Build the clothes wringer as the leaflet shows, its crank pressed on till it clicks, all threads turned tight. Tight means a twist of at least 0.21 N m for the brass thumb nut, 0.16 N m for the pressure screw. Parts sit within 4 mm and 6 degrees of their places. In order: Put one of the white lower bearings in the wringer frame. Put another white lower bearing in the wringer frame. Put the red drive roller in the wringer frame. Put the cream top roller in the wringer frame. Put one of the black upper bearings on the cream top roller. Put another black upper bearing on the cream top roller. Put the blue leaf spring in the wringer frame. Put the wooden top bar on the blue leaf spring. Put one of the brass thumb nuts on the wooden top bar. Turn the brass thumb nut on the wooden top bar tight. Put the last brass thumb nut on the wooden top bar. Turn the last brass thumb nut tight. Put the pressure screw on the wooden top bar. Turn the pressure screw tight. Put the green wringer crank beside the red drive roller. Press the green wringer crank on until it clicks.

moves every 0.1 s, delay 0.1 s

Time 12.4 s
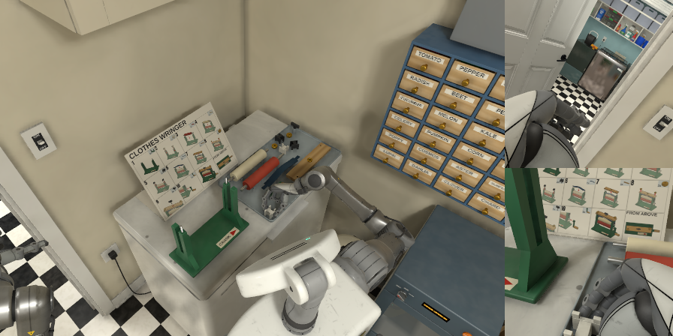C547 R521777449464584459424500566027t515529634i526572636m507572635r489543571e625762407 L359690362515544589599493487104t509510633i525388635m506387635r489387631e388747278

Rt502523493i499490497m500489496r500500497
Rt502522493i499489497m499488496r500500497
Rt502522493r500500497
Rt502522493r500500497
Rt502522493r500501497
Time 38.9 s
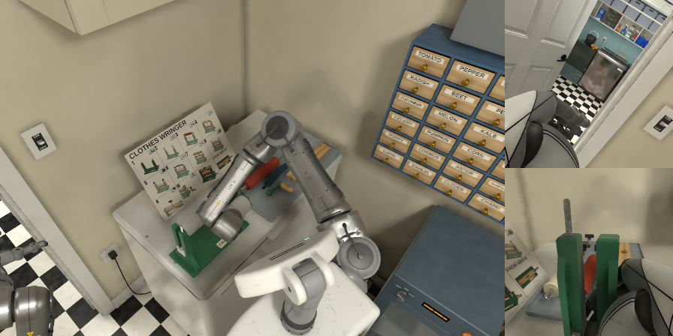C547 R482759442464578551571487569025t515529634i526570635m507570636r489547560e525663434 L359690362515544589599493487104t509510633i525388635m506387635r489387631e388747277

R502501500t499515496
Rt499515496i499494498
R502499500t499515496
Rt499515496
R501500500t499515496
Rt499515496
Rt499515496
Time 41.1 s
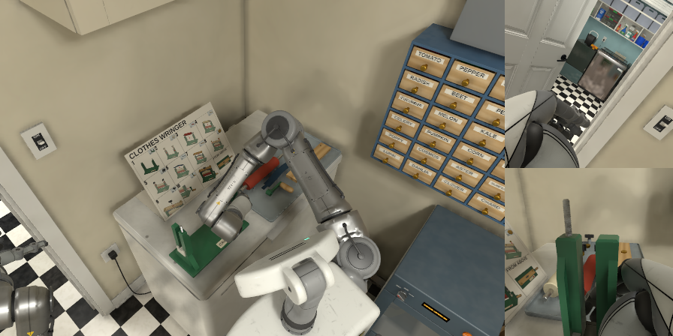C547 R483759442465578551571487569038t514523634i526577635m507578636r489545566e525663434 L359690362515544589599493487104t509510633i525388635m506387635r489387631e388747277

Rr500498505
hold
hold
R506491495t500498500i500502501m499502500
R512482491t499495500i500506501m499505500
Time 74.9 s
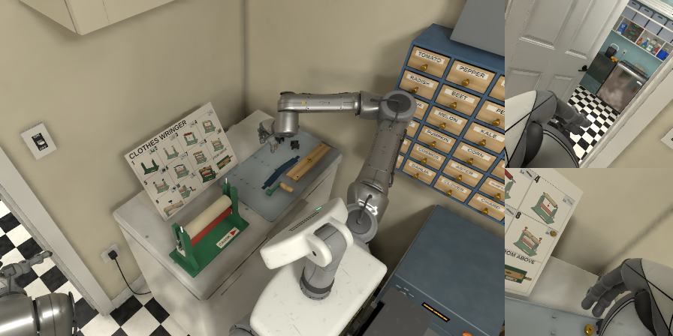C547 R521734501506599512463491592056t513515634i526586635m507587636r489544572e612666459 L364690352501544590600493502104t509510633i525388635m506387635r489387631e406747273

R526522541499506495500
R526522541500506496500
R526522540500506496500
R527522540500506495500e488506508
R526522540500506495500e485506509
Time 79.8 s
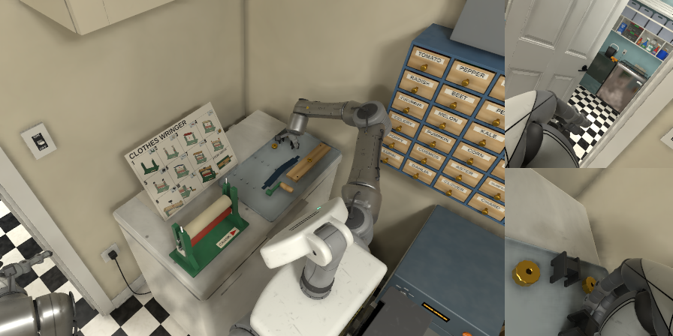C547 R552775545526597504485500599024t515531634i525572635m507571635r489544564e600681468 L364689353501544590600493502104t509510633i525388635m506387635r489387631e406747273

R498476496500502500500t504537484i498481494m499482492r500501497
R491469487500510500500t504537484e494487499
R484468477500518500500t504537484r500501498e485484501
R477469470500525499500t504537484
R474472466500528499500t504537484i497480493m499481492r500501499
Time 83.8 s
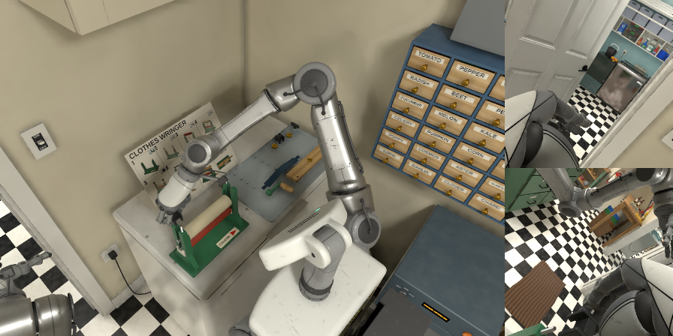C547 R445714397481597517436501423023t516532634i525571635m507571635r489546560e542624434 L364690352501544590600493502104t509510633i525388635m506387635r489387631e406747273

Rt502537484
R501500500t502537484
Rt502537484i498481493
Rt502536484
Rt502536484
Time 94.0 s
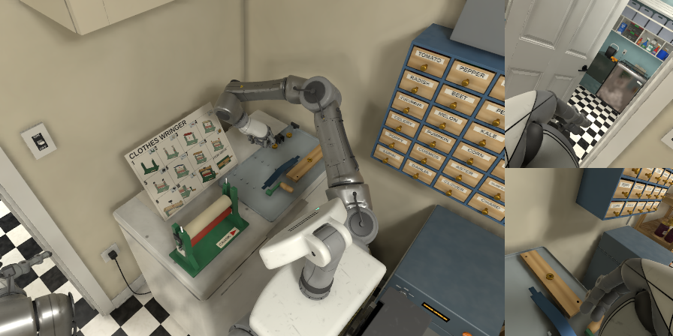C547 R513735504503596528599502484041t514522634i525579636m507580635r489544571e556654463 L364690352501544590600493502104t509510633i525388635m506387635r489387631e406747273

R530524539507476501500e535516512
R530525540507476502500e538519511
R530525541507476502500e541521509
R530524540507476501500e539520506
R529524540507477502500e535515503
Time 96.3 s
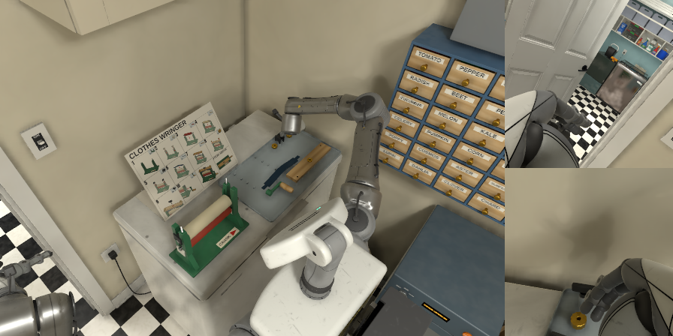C547 R542762549468587537575500566041t514522634i525579636m507580635r489544571e596672467 L364690352501544590600493502104t509510633i525388635m506387635r489387631e406747273

R491514508501500501500t501508498i500497499m500497499r500500499
R490519510t500501500i500498500m500499500r500499500
R490519510t500499500m500499500r500499500
R493516506r500500501
R497513503
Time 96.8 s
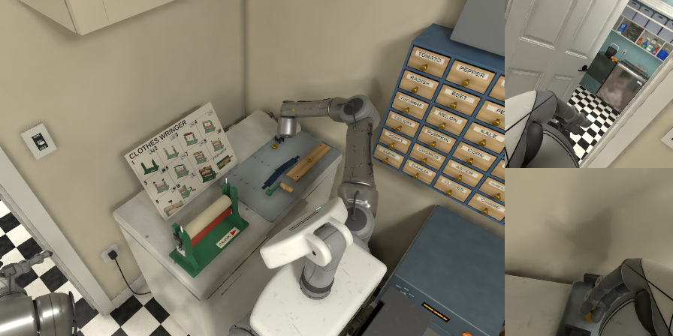C547 R537770554467587537575500566037t514525634i525577635m507578635r489543571e587678471 L364690353501544590600493502104t509510633i525388635m506387635r489387631e406747273

R499511501r500501500
R500510499
R500505499
R501501499500499500500
hold
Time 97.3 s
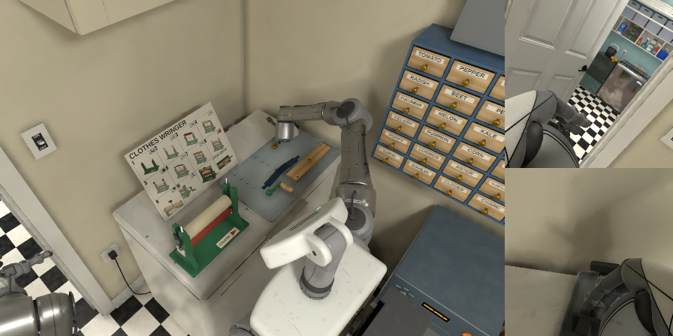C547 R536776555467586538575500566037t514524634i525577635m507578635r489544571e585681472 L364690353501544590600493502104t509510633i525388635m506387635r489387631e406747273

hold
Rt500502500i500498500m500499500
Rt501505500i500495500m500495500
Ri500495500
Rt501504500i500495500m500495500
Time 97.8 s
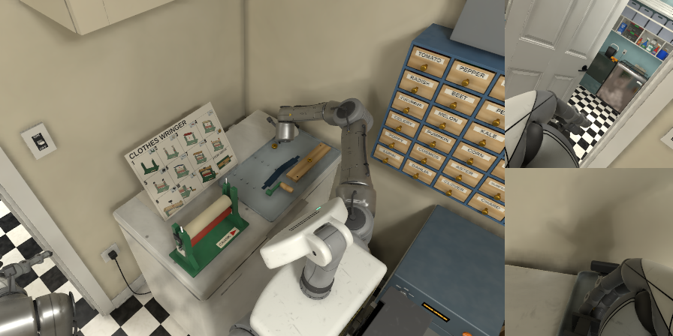C547 R536776555466587537574500567031t515527634i525574636m507575635r489544571e585681472 L364690352501544590600493502104t509510633i525388635m506387635r489387631e406747273

Rt501504500i500495500m500495500
Rt500499500i500499500m500495500
Rt500504499i500498499m500499499
Rt501513497i499494498m499496498r500500498
Rt502522494i499490497m499493497r500500497
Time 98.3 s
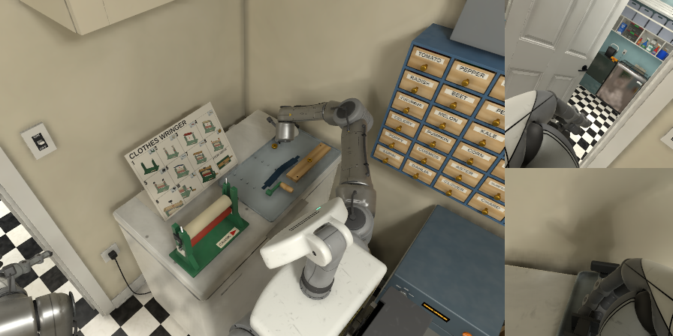C547 R536776555466587537574500567027t515528634i526571635m507571635r489544571e586681472 L364690352501544590600493502104t509510633i525388635m506387635r489387631e406747273

Rt502523493i499489497m499490496r500500497
Rt502522493i498488497m500489496r500500497
Rt502522493r500500497
Rt502521493r500500497
Rt502522493r500500497
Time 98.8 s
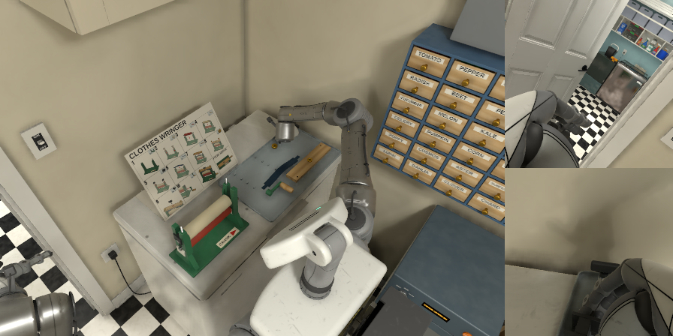C547 R536776555466587537574500567024t515531634i525570635m507571635r489544566e585681472 L364690352501544590600493502104t509510633i525388635m506387635r489387631e406747273

Rt502522493i499488496r500501497
R500497499t502526491i499485495m499488495r500501497
R500487499t504535485i498481493m499483493r500501497
R499475496t504537484i497480493m499482492
R494468484t504538484r500501498
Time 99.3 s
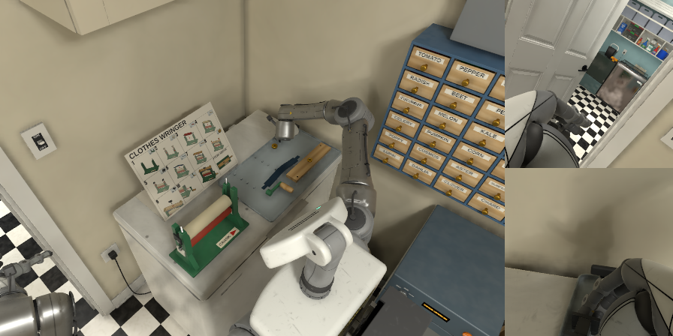C547 R536771554466586537575500567023t515531634i526570635m507571635r489545561e588678471 L364690353501544590600493502104t509510633i525388635m506387635r489387631e406747273

R488467471t504537484m498481492
R483469462500499500500t504537484i497479493r500501499e506480493
R481472458500498500500t504537484e504480493
R480473457t504537484m500482492
R480473457499499500500t504538483
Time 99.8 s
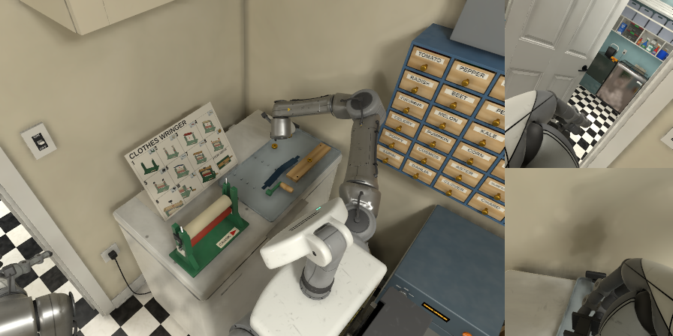C547 R527754534465586537573500568023t515531634i526570636m506570635r489546560e593667467 L364690352501544590600493502104t509510633i525388635m506387635r489387631e406747273

R480473457499498500500t504538483
R481474457t504538483
R481473456500499500500t504538483
R480473456500498499500t504537484e488484496
R480473456t504537484e485482496
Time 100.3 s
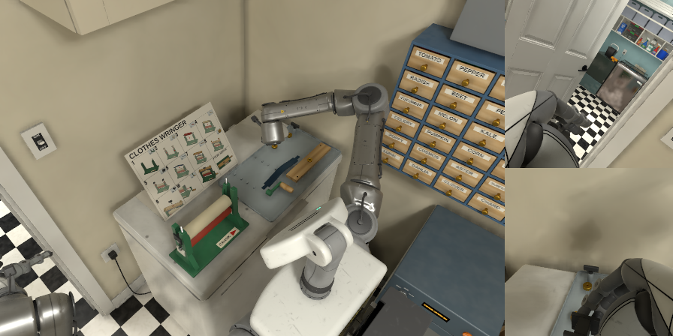C547 R517740511464586537571500570023t515531634i526570636m507570635r489546560e592660464 L364690352501544590600493502104t509510633i525388635m506387635r489387631e406747273

R480473456499499500500t504537484e484484496
R480473457499499500500t504538483e483484496
R480473457499498500500t504538483
R480473456t504538483
R480473456500499500500t504537484
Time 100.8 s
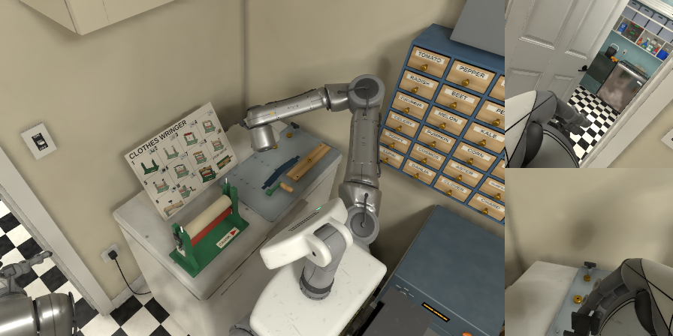C547 R506725487463586535570500572023t515531634i526570636m507570635r489546560e584651461 L364690352501544590600493503104t509510633i525388635m506387635r489387631e406747273

R480473457500498500500t504537484
R480474457t504538483e472479490
R480477455499499499500t504538483
R479479454499499499500t504538483
R478486453499498500500t504537484
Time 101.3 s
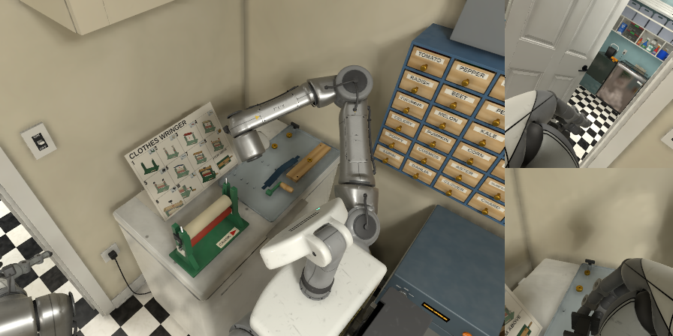C547 R495712463463586535568499573023t515531634i526570636m507570635r489546560e569640455 L364690352501544590600493503104t509510633i525388635m506387635r489387631e406747273

R478492452t504537484
R479498453500498500500t504538483e455488484
R482503458t504538483e458491484
R489510472499499500500t504538483i496479492e469499491
R496514488t504538484e481505498
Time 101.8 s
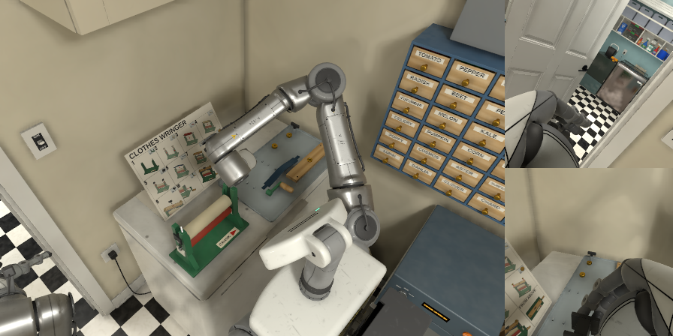C547 R484712441463586534566499575023t515531634i526570636m507570635r489546560e548635448 L364690352501544590600493503104t509510633i525388635m506387635r489387631e406747273

R500511497t504537484
Rt504537483
Rt504538483
Rt504538483
R501500499t503537484
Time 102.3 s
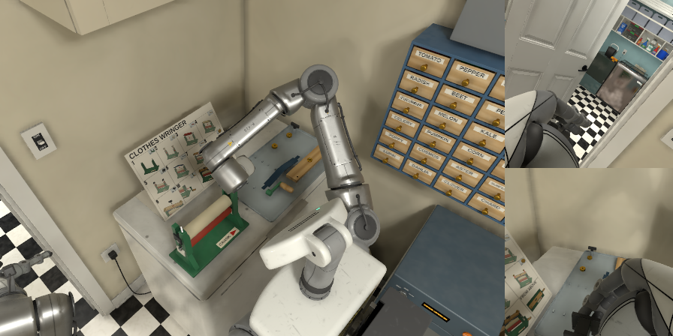C547 R484715440462587533566500575023t515531634i525570636m507570635r489546560e546636448 L364690352501544590600493502104t509510633i525388635m506387635r489387631e406747273

R502507500500499502500t503537484
R502515501500499503500t503537484
R502517501t503537484
R502514500t503537484
R502508499t503537484
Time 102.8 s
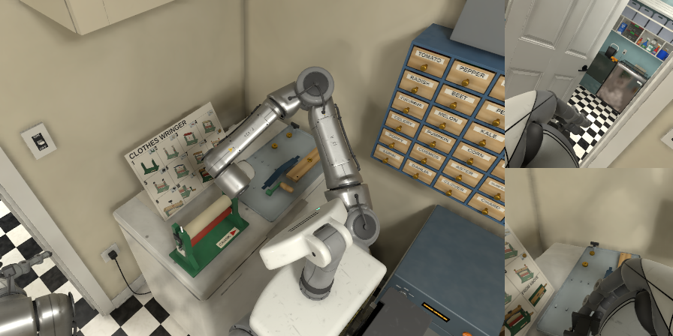C547 R484722440460586533565501576023t515531634i525570636m507570635r489546560e543639450 L364690352501544590600493502104t509510633i525388635m506387635r489387631e406747273

Rt503537484
Rt503537484
Rt503537484
Rt503537484
Rt503537484
Rt503537484
R502500501t503537484
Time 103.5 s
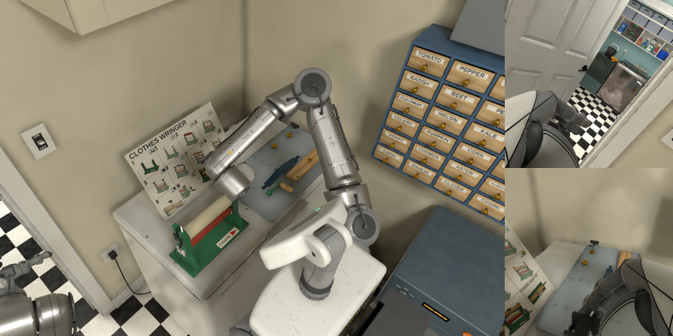C547 R484722440460586533565501576023t515531634i525570636m507570635r489546560e543640450 L364690352501544590600493502104t509510633i525388635m506387635r489387631e406747273

Rt503537484
R502499500t503537484
Rt503537484
Rt502537484
R501501500t502537484
R502503500500501500500t502537484
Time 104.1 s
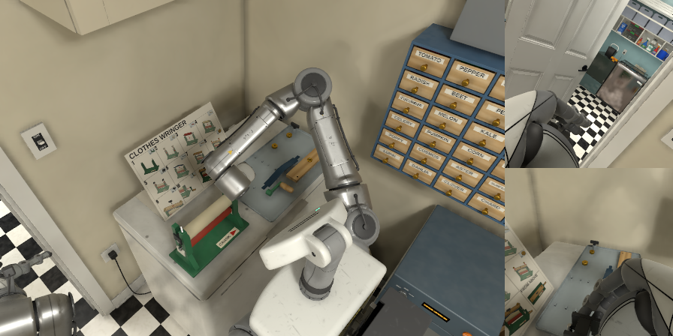C547 R484723440460586533565501576023t515531634i525570636m507570635r489546560e543640450 L364690352501544590600493502104t509510633i525388635m506387635r489387631e406747273

R502504499t502537484
R502504499500501500500t502537484
R501504500t502537484m499483493
R501504500t502537484
R501504500t502537484
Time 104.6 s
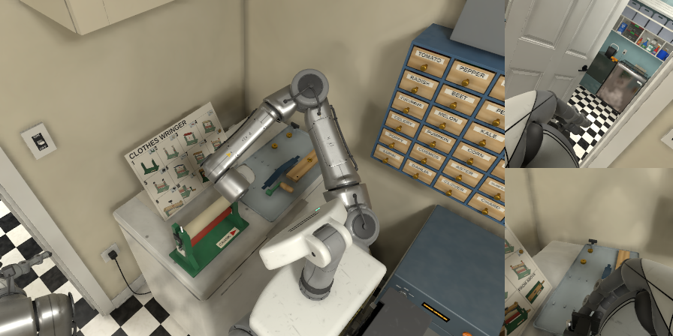C547 R484725440461586534566501575023t515531634i525570636m507570635r489546560e541641450 L364690352501544590600493502104t509510633i525388635m506387635r489387631e406747273

R501505500t502537484m499482492
R501504499t502537484
R502504499t502537484
R502504499t502537484
R501504500500500501500t502537484
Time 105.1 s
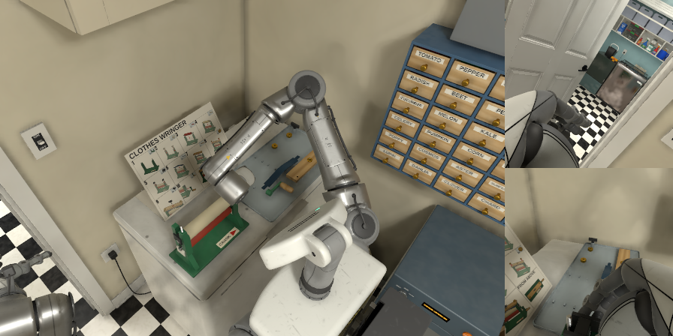C547 R484728440461586534566501575023t515531634i525570636m507570635r489546560e539642451 L364690352501544590600493502104t509510633i525388635m506387635r489387631e406747273

R501503500t502537484
Rt502537484
Rt501537484
Rt501537484
Rt501537484
R501503499t500531488i498483494m499485494
R501511499t499526491i499485495m499488495
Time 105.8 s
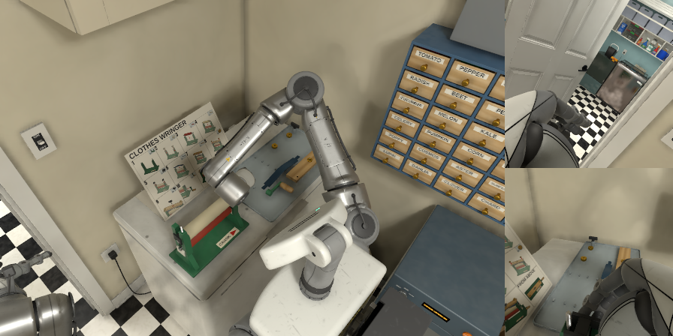C547 R484729440460585534566501575023t515531634i525570636m507570635r489546560e539643451 L364690352501544590600493502104t509510633i525388635m506387635r489387631e406747273

R501515500t498522493i499487496m499489496
R501514500t498520494i499488497m500491497e491506501
R501511499t498519494i498489496
R502508499t498517495i498490497m500492498
R502506499t497516495m499492497
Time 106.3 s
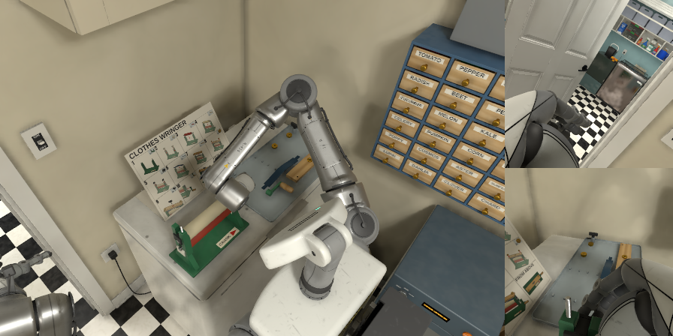C547 R484736440460585534566501575024t515531634i526570635m508571635r489546560e534646451 L364690352501544590600493502104t509510633i525388635m506387635r489387631e406747273

R501503500t497516495m499493497
Rt497515496i499490497
Rt497515496
Rt497514496i499491497m500493498
R501500500t497514496
Rt497514496
Rt497514496
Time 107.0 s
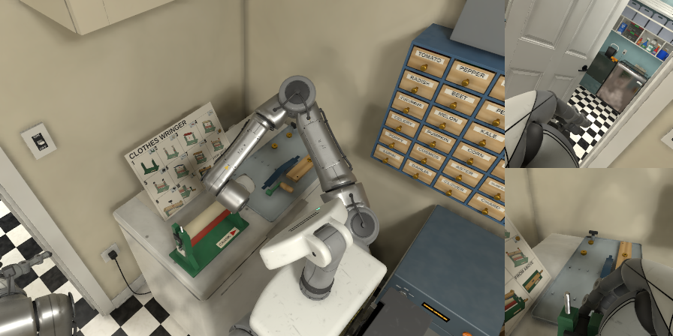C547 R484736440460585534566502575024t515530634i526570635m507571635r489546560e535647452 L364690352501544590600493502104t509510633i525388635m506387635r489387631e406747273

Rt497514496i498491498
R501499500t497514496
Rt497514496
Rt497514496
Rt497515496
Rt498510498i499494499m499495499
Rt499503500i500498500m500499500
Rt500499500i500501500m500501500
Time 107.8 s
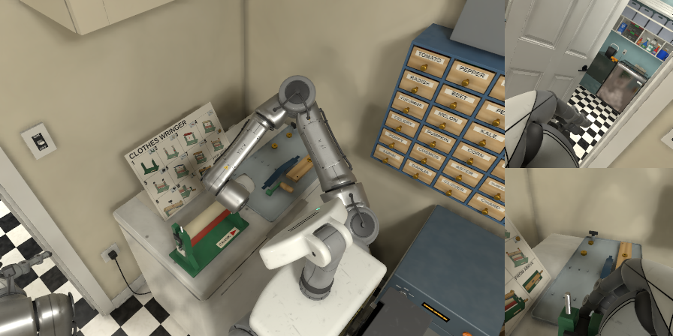C547 R484736440460585534566501575025t515530634i526571636m507571636r489546560e534647452 L364690352501544590600493502104t509510633i525388635m506387635r489387631e406747273

hold
Rt500499499i500501499
R502500500m500501500
Rt499497500i500503500m500503500
Rt499495500i500505500m500506499r500499504
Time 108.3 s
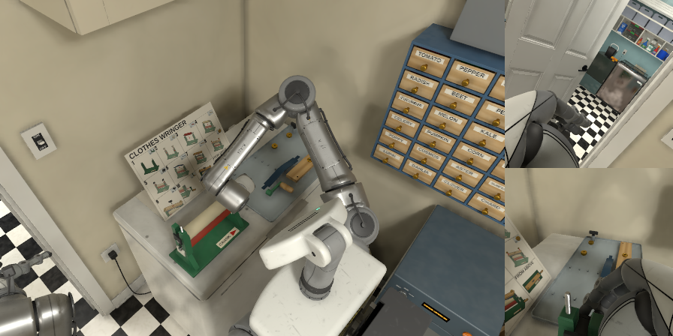C547 R484736440460585534566502575029t515528634i526573635m507574636r489546560e535647452 L364690352501544590600493502104t509510633i525388635m506387635r489387631e406747273

Rm500504499r500499506
Rt499496500m500502500r500499506
Rt500499500r500499506
Rt500501500r500499505
Rr500499504
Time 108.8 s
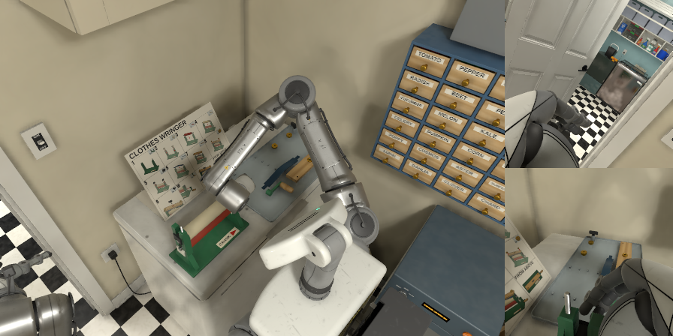C547 R484736440460585534566502575038t514523634i526577635m507578635r489544569e535647452 L364690352501544590600493502104t509510633i525388635m506387635r489387631e406747273

hold
hold
R501490500t500498500i500502500m499502500
R501479500
R502470499500503499500
R502465500499507498500m500501500
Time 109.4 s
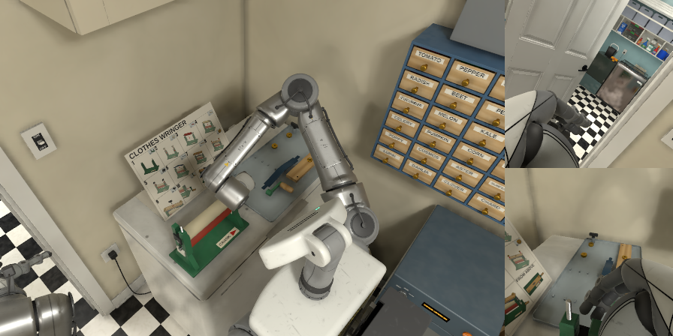C547 R484731440461586534567501574040t514523634i526579635m507579635r489544571e538643451 L364690352501544590600493502104t509510633i525388635m506387635r489387631e406747273

R504461505496514497500e514479489
R508461512494520496500e516471482
R518474524494522496500e519479489
R527489535494522496500e523498506
R531502540493522496500e523511516
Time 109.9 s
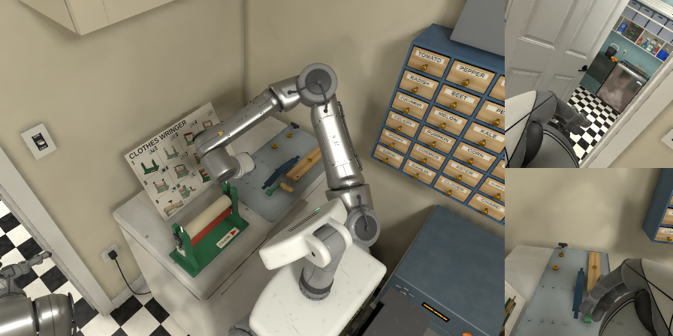C547 R490713448478591536587502550041t514522634i526579635m507580635r489544571e550633447 L364690352501544590600493502104t509510633i525388635m506387635r489387631e406747273

R531510541493522497500
R529517538494521498500
R527524534494521498500
R526528532493521499500
R526530533493521500500
